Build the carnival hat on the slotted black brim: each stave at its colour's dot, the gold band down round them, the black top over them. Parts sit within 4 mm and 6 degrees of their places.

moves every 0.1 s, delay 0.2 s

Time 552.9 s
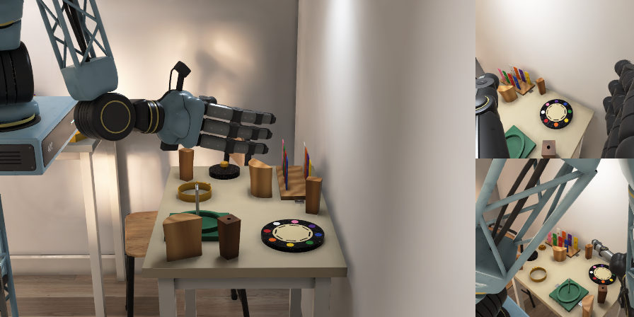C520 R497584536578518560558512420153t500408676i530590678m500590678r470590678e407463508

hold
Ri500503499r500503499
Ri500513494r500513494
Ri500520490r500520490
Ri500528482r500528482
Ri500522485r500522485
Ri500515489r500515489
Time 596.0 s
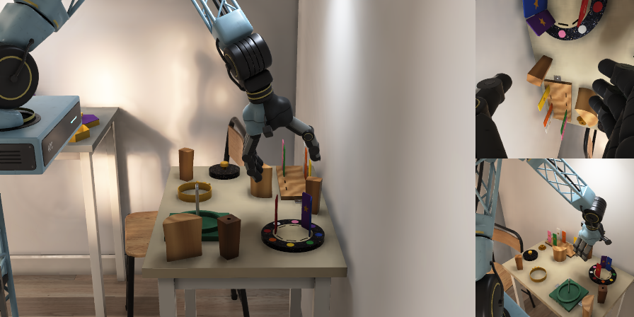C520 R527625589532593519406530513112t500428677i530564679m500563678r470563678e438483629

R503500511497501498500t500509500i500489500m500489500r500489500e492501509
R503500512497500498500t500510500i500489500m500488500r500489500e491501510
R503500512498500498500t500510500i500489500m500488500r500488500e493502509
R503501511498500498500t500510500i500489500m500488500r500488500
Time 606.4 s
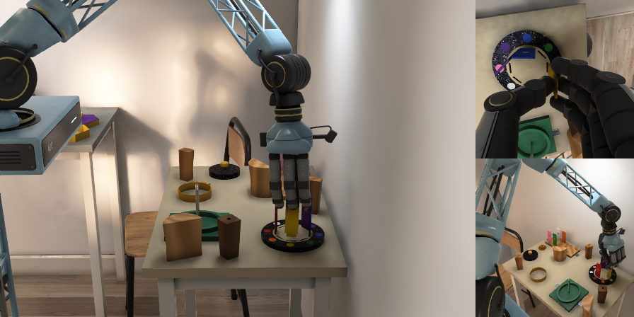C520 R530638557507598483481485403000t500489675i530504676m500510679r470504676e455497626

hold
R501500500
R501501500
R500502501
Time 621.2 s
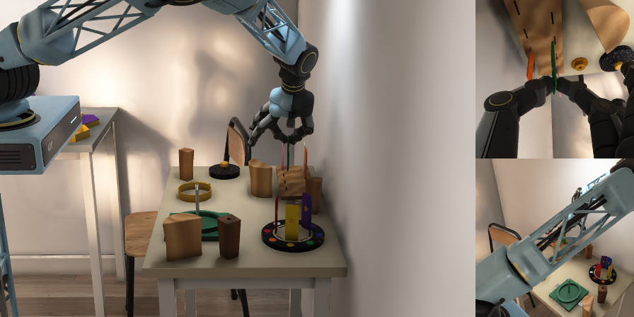C520 R535626634502589546402492519000t500489675i530595676m500510677r470599675e470507520

R502487445500515500500r500498501
R502487446500515500500e468481472
R502488446500514501500e469487469
R502487444500514501500e468487472
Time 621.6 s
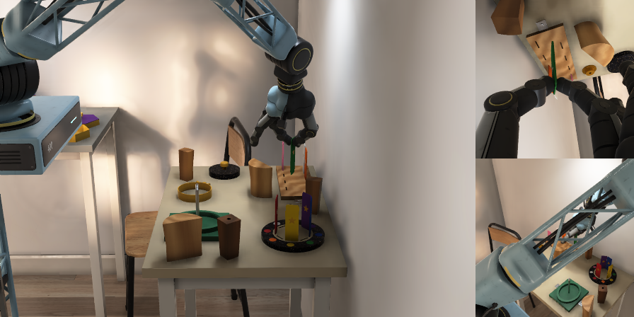C520 R535620611513588545408493540000t500489675i530595676m500510677r470596676e457497508

R503488444499515500500e468484478
R502488446499515500500e467482482
R502490446500515500500e469483485
R503491445500515500500e470485486
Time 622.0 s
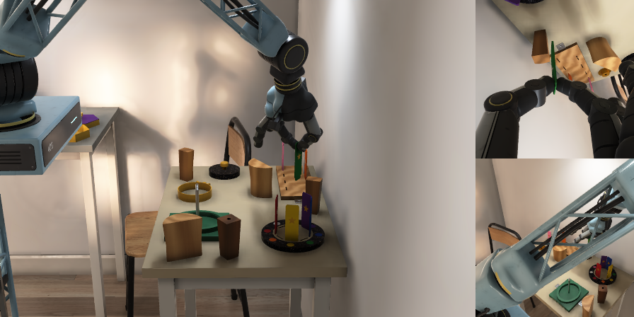C520 R536615589521589541419493558000t500489675i530595676m500510677r470595676e444491498

R502492446500514500500e472493481
R501495453500512500500e476498482
R501500463500510500500e483498488
R501502476499507500500e491497496
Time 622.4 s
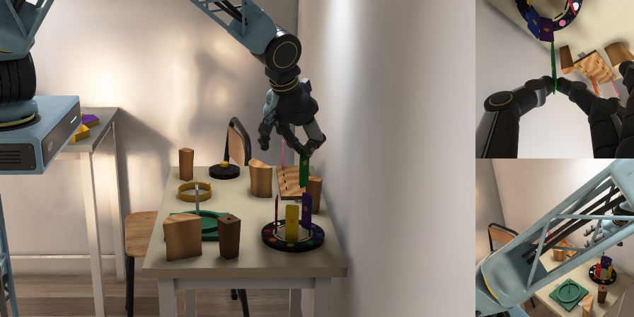C520 R537612567529588537432492573000t500489675i530595676m500509677r470595676e432488491

Re497497500
R501501497
hold
R500500500
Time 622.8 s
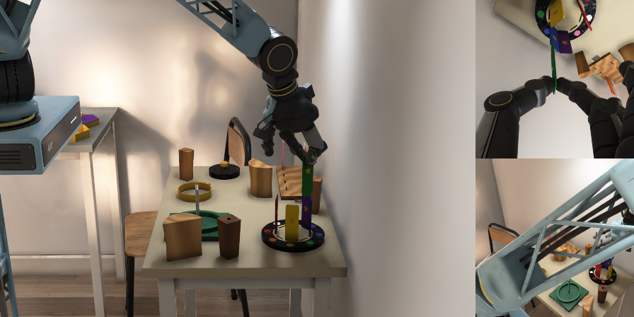C520 R537612558532589534438493578000t500489675i530595676m500509677r470595676e430487490

hold
hold
R500509496500501500500
R499519493499502501500
R499529494
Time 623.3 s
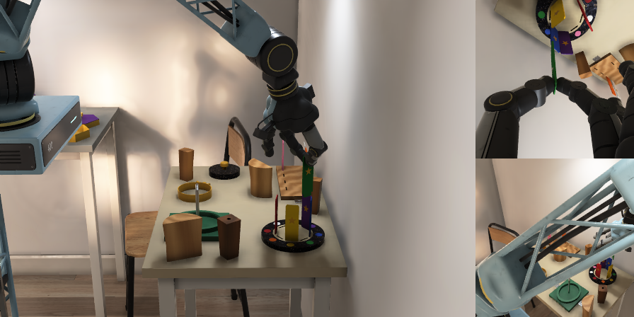C520 R537613558532589533438493578000t500489675i530595676m500509677r470595676e430487490

R499532499500501500500
R498537501
R498538502
R498533502
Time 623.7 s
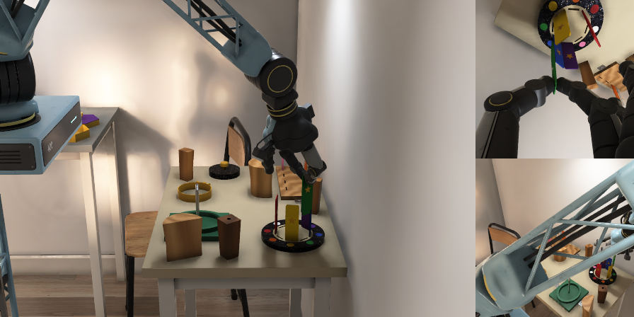C520 R537626556532589533440493580000t500489675i530595676m500509677r470595676e436492490

R499523501
R499511500
R500504500
hold
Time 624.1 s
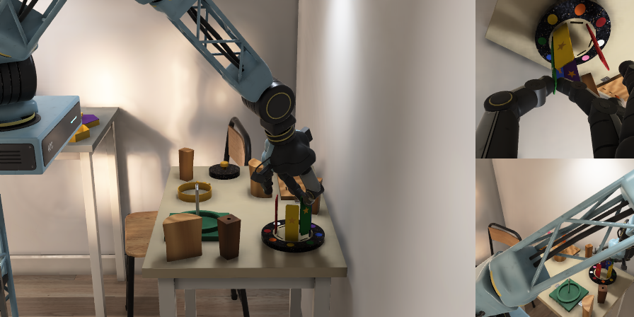C520 R537636557532589533440493579000t500489675i530595676m500509677r470595676e442496491

hold
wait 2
R499501501
R499503502
R499504501
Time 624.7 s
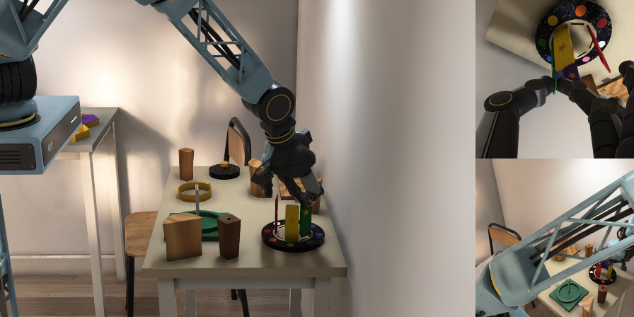C520 R537636557532589532440493580000t500489675i530595676m500509677r470595676e442495492

R500504501
R500504500
R500504500
R500505500
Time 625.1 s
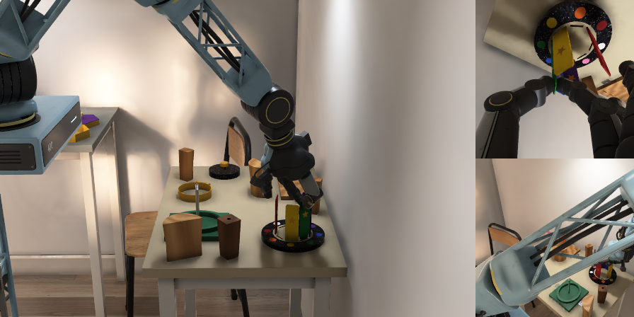C520 R536638557532589532440493580000t500489675i530595676m500509677r470595676e443496492

R500505500
R500506500
R500504500
R500502500
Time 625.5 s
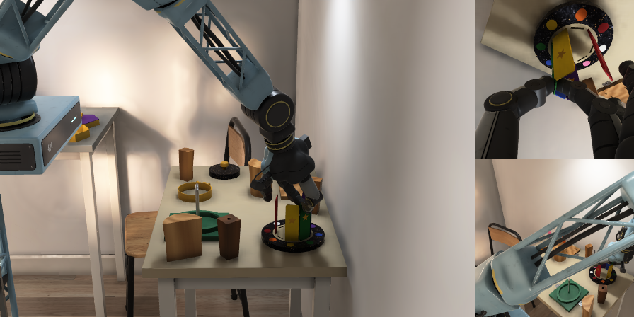C520 R537640557532589533440493579000t500489675i530595676m500509677r470595676e444497493

R500500500
hold
hold
hold
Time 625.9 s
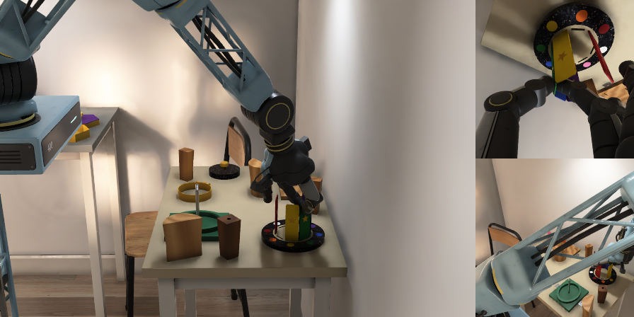C520 R537641557532589532440493580000t500489675i530595676m500510677r470595676e444497493

hold
hold
R500499500t500507497m500489495
Rt500502499m500496499
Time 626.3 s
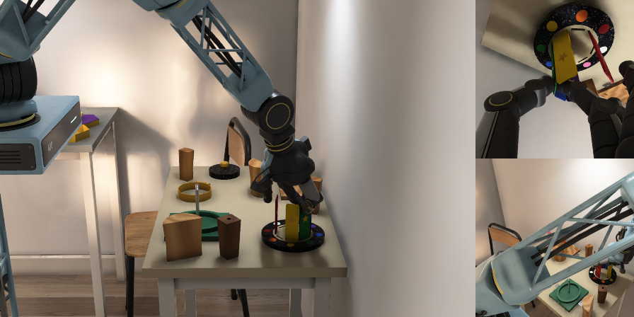C520 R537641557532589532440493580000t500489675i530595676m500510677r470595676e444497493

Rt500499500m500501500
hold
Rt500499500
R500499500t500499500m500501500
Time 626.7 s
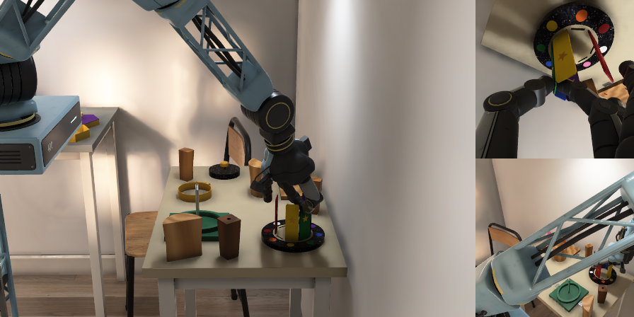C520 R537640557532589532440493580001t500487675i530595676m500511678r470595676e444497493

R500496500t500497500m500503500
R500491500t500493500i500510495m500506500r500510495
R500485500t500494500i500519489r500517491
R500482500i500520488r500519489
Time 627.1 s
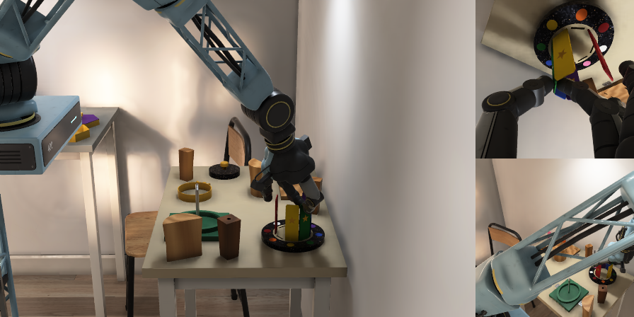C520 R537639557532589532440493580006t500485675i530596675m500514678r470597676e443496492

R500487501i500519487r500516489
Rr500511491
Ri500508493r500510492
R500500500i500504496r500507494
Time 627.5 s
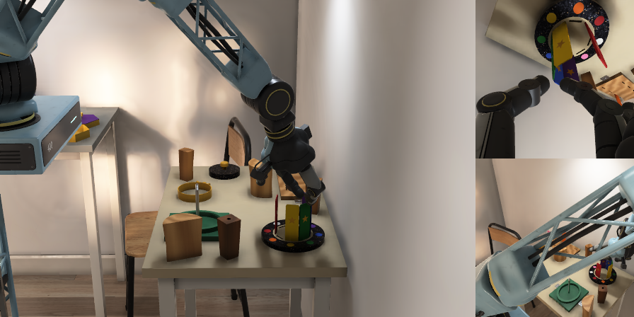C520 R536634557532589532440493580014t500480676i530620661m500517678r470617663e441494492

Ri500503498
hold
R501499504499499500500t500497500m500503500r500503497
R502496515498497499500
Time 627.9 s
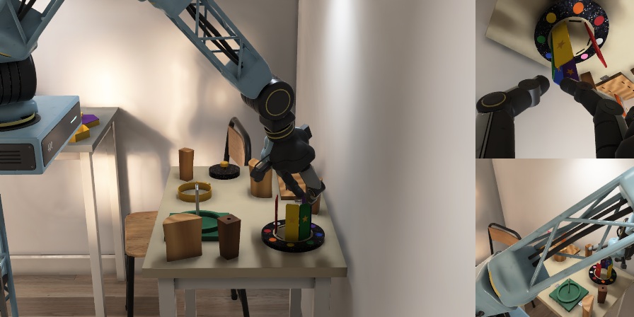C520 R536634557532589532440493580014t500480676i530625656m500517678r470621660e441494492

R503492529496494497500m500502500
R503489543494491495500
R504487550493490494500i500501499
R505487554493489493500
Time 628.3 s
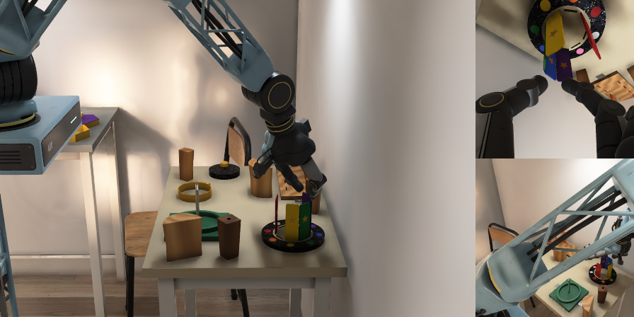C520 R538631567533589531434499575019t500478676i530624658m500520678r470622659e445489501

R505488553493489493500e514481552
R504489554493489493500e512488544
R505490555493489493500e512493539
R505491556494488492500e513497535
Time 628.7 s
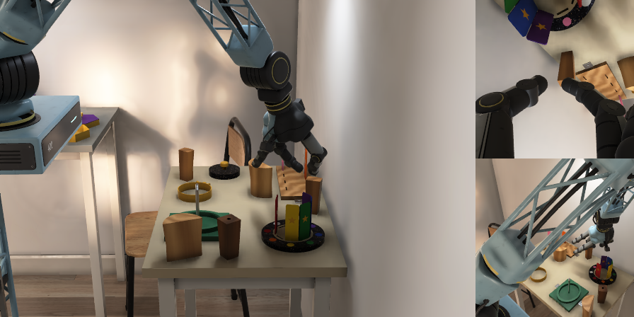C520 R540626589537589527424512563019t500477676i530623658m500520678r470622659e451481522

R505491556494488492500e514500530
R505493555495488492500e513500534
R505494556495488491500i500502498e512500540
R505497558496488491500
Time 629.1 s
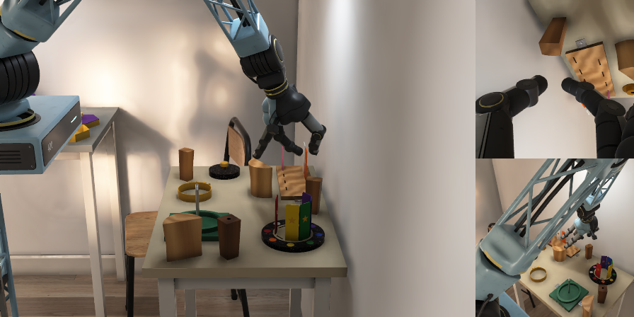C520 R542623612542587526416526548019t500477676i530623658m500520678r470622659e456481535

R505500557496489491500
R505505555496489491500
R505509554497489490500
R505517547498489491500
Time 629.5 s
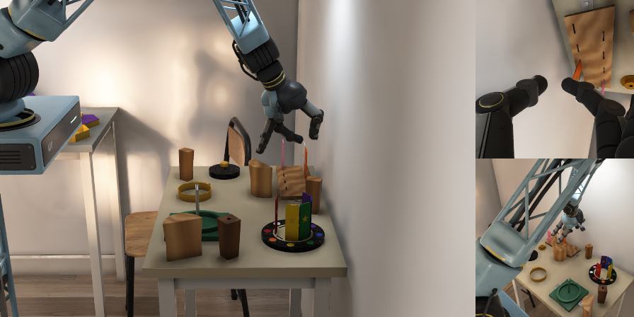C520 R545623635548583528414539532019t500477676i530623659m500520678r470622659e462484550

R504524536498490492500
R502525521499493493500
R500521510500495495500
R500512501
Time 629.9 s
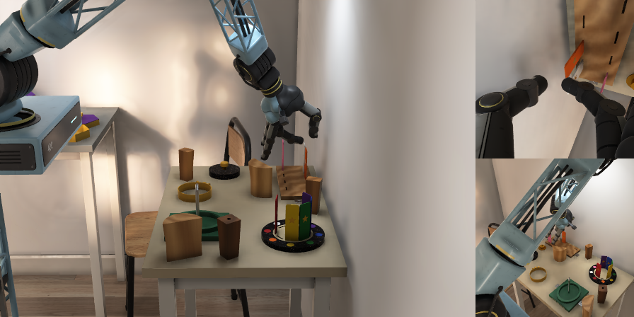C520 R546631651553579532415549519019t500477676i530623659m500520678r470622659e473496554

R500504499500499499500
hold
hold
hold
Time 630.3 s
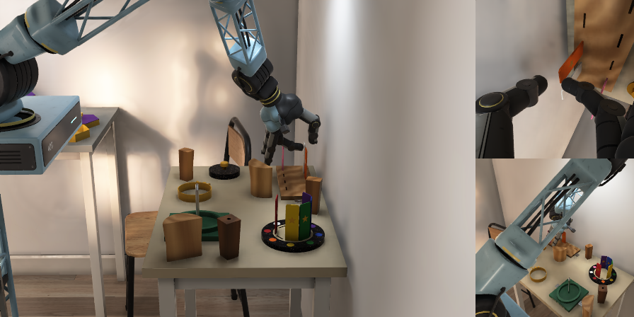C520 R546634651554577533416551517019t500477676i530623659m500520678r470622659e476501552

hold
R500509499
R500517499500501500500t500501500i500502498m500499500r500503497
R500521499t500504500m500495500
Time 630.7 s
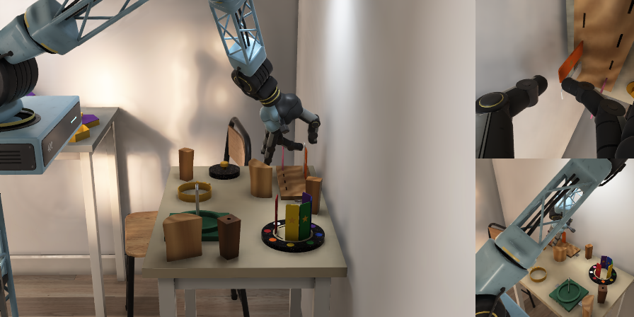C520 R546635651554577533416551517019t500477676i530623659m500520678r470622659e476501552

R500516500
R499509500t500504500m500495500r500503497
R499503500t500504500m500495500
R498500500t500504500m500495500
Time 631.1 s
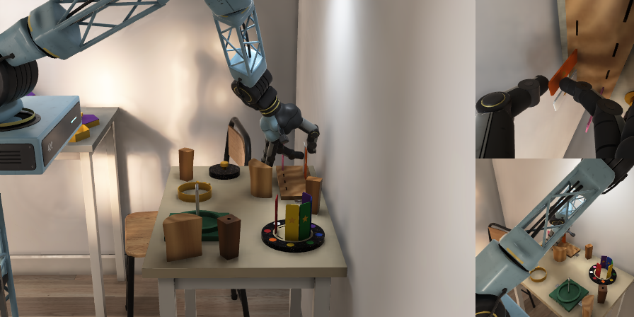C520 R546642651554577533416551518012t500481676i530622660m500515678r470621660e480508550

Rt500504500m500495500
Rt500499500m500499500
Rt500503499i500502498m500494497r500503497
Rt500507497i500498502m500488494r500499501
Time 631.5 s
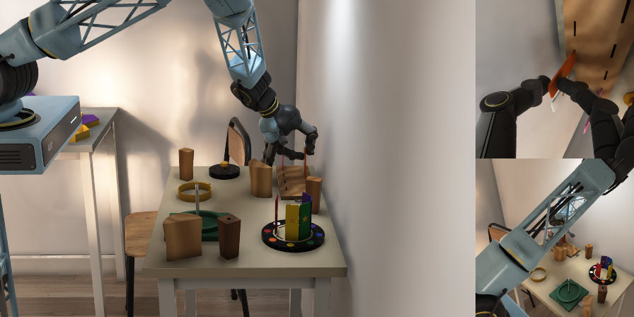C520 R546642651554577533416551518006t500483676i530622660m500512679r470621660e480508550

Rt500511496i500494505m500485493r500495504
Ri500492507r500493506
Rt500510496i500492506r500492506
Ri500493505r500493505
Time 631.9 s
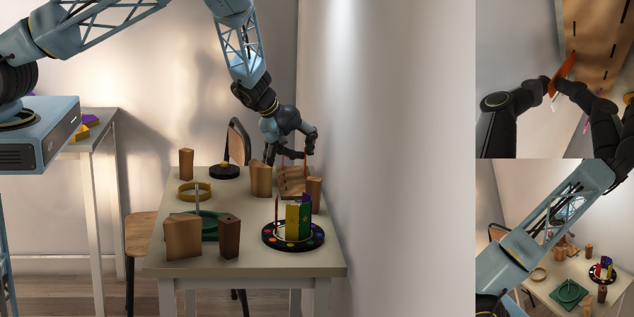C520 R546642651554578533416551518002t500484676i530616664m500510677r470616664e480508550

R500498500i500494504r500495503
R499495500i500494504
R495491501
R491488502i500496502r500503498
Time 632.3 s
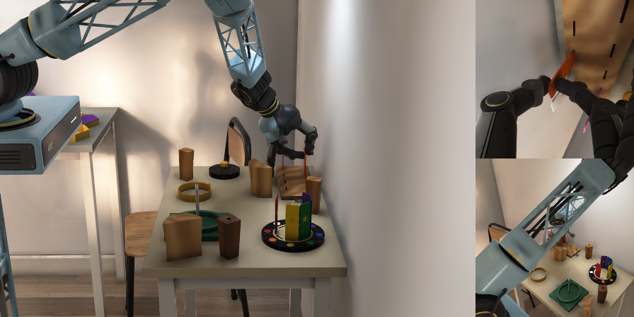C520 R545641651554578533416551518002t500485675i530608670m500510677r470605672e479507551

R489486501500502500500
R490485498500506501500t500508497i500498501m500489496
R492483493500511503500i500496502
R494482486501516504500i500495502
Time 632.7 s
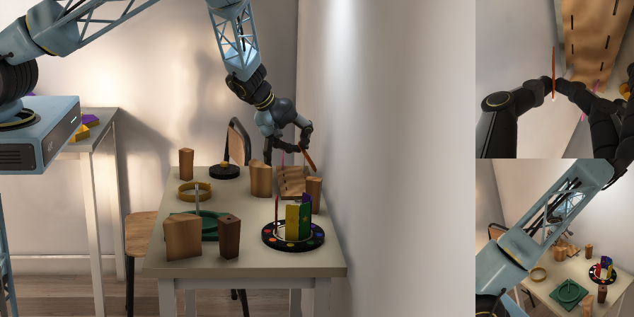C520 R542636651555578531416551521000t500487675i530604672m500508676r470604673e476502551

R495483479501519505500i500496502
R495486474501520505500t500509496i500496502m500488495
R495488474502520505500i500496502
R494490474502520505500
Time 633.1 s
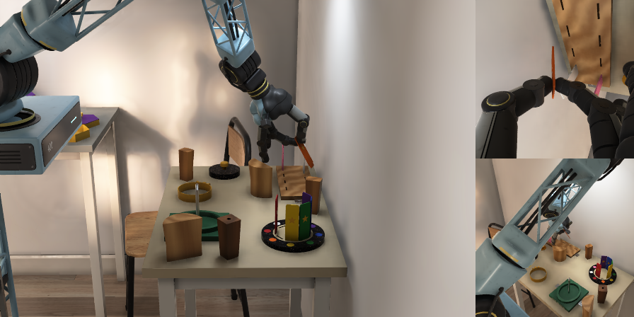C520 R539629643556581519421545541000t500487675i530599675m500508677r470604673e471494552

R495491473502520505500
R495492472502520504500
R495492472502520504500
R494493473503520504500
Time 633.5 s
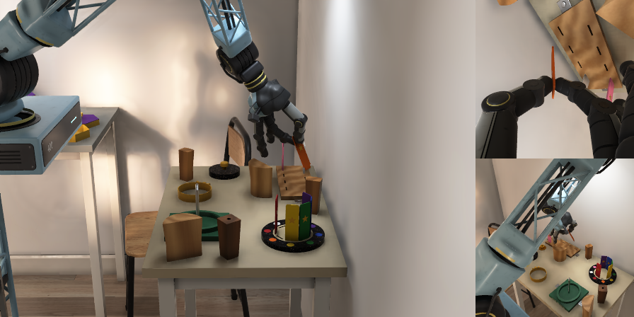C520 R537626632554584507433538564000t500487675i530596676m500508677r470604673e467489550

R495493473503520504500
R495494472503520503500
R495494472504520503500
R495494472504520503500
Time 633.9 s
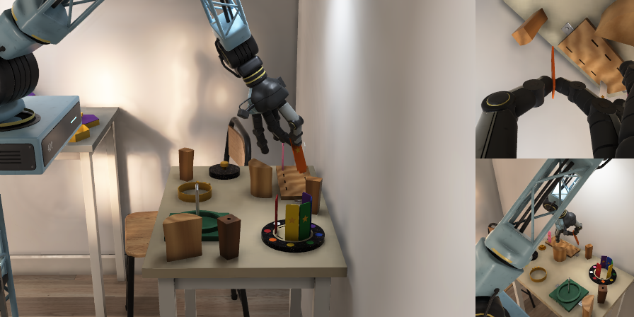C520 R535623621551586496452532582000t500487675i530596676m500508677r470604673e463485547

R495494471504520503500
R494495472504520502500
R495495476504517502500
R497496483502512501500
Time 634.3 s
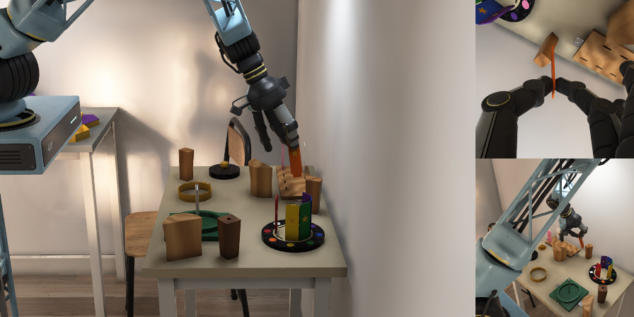C520 R532621609545588489476525594000t500487675i530596676m500508677r470604673e459481543

R499498489501507501500
R499499492501506500500
R498500491501506501500e496496501
R496501491501506501500e488484522
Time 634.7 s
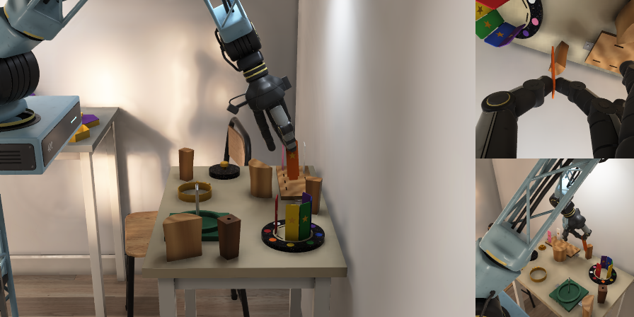C520 R531620604543589486488521597000t500487675i530596676m500508677r470604673e456480542

R498499491501506501500e478472543
R498496492502507500500e474469552
R499495490502508500500e476476545
R499497487502508500500e482485532
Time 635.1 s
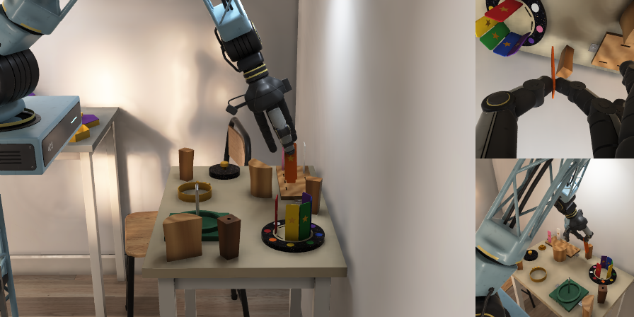C520 R530620600541590484496519598000t500487675i530596676m500508677r470604673e450471555

R499497488502508500500e487490521
R497497487502509500500e489491518
R496497482503512500500e486491523
R495497476504516500500i500499500m500489496e484491526
